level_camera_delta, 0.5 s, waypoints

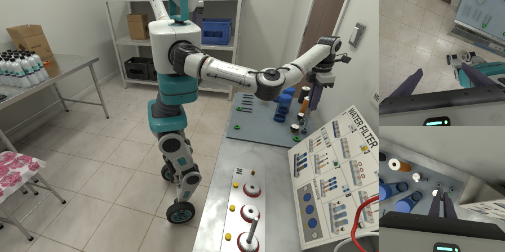R 524 462 748, 10 99 -1, -8 0 -100, 10. L 39 257 1310, 0 100 0, 20 0 -98, 128. Base. Camera 633, -2 59 80, 100 3 0

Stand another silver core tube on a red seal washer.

R359483372500498501490 L500500499500500500500 B500500500
